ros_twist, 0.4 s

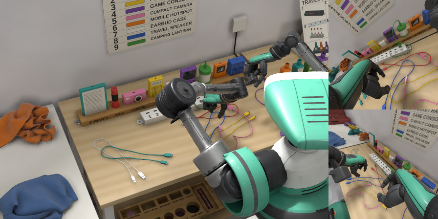R 521 -153 212, -34 35 -88, 84 54 -11, 7, tips 16 31 123, 16 62 124, 6 43 73, -10 40 65, -21 40 59. L 509 10 128, 0 0 -100, -95 -31 0, 15, tips 15 -25 124, 16 -67 126, 6 -44 74, -10 -40 66, -21 -39 60. Base. Camera -589 734 1324, 67 -31 -67, -41 -91 1

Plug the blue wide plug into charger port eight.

right_twist: {linear: {x: -0.035, y: 0.044, z: 0.022}, angular: {x: 0.39, y: 0.20, z: 0.45}}
right_gripper: {position: 0.011}
right_thumb: {thumb_x: -0.002, thumb_y: -0.008, thumb_z: 0.003}
right_index: {index_x: -0.003, index_y: 0.012, index_z: 0.003}
right_middle: {middle_x: 0.003, middle_y: 0.000, middle_z: 0.002}
right_ring: {ring_x: 0.000, ring_y: 0.000, ring_z: 0.003}
right_little: {little_x: 0.000, little_y: 0.000, little_z: 0.000}
left_twist: {linear: {x: -0.076, y: 0.089, z: -0.036}, angular: {x: 0.00, y: 0.00, z: 1.00}}
left_gripper: {position: 0.015}
left_thumb: {thumb_x: 0.000, thumb_y: -0.003, thumb_z: 0.000}
left_index: {index_x: 0.000, index_y: 0.000, index_z: 0.000}
left_middle: {middle_x: 0.000, middle_y: 0.000, middle_z: 0.000}
left_ring: {ring_x: 0.000, ring_y: 0.000, ring_z: 0.000}
left_little: {little_x: 0.000, little_y: 0.000, little_z: 0.000}
cmd_vel: {linear: {x: 0.000, y: 0.000}, angular: {z: 0.000}}
